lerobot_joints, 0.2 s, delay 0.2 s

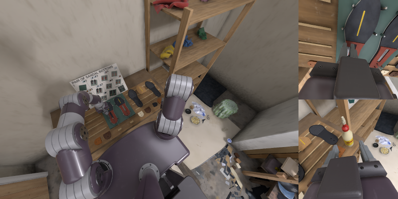R joints 49 40 85 79 -2 -83 -1, 282 -423 103, 60 -63 -50, -72 -69 0, 66. L joints -14 61 27 63 -2 28 15, 503 91 69, 0 1 -100, 0 -100 -1, 11. Torso joints 845. Base. Camera -7 -22 906, 42 -29 -86, -56 -83 1
{"right_j1.pos": 48.9, "right_j2.pos": 39.6, "right_j3.pos": 84.6, "right_j4.pos": 79.3, "right_j5.pos": -2.3, "right_j6.pos": -83.0, "right_j7.pos": -0.9, "right_grip.pos": 70, "left_j1.pos": -13.8, "left_j2.pos": 61.4, "left_j3.pos": 27.3, "left_j4.pos": 63.3, "left_j5.pos": -1.9, "left_j6.pos": 28.1, "left_j7.pos": 15.4, "left_grip.pos": 12, "t1.pos": 845.3, "forward.pos": 0.0, "left.pos": 0.0, "turn_left.pos": 0.0}

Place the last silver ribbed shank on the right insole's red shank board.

{"right_j1.pos": 48.4, "right_j2.pos": 42.0, "right_j3.pos": 82.8, "right_j4.pos": 76.4, "right_j5.pos": -1.9, "right_j6.pos": -80.7, "right_j7.pos": -0.6, "right_grip.pos": 70, "left_j1.pos": -15.0, "left_j2.pos": 61.3, "left_j3.pos": 27.7, "left_j4.pos": 63.4, "left_j5.pos": -2.2, "left_j6.pos": 26.5, "left_j7.pos": 16.9, "left_grip.pos": 1, "t1.pos": 845.3, "forward.pos": -0.2, "left.pos": 0.0, "turn_left.pos": 0.0}
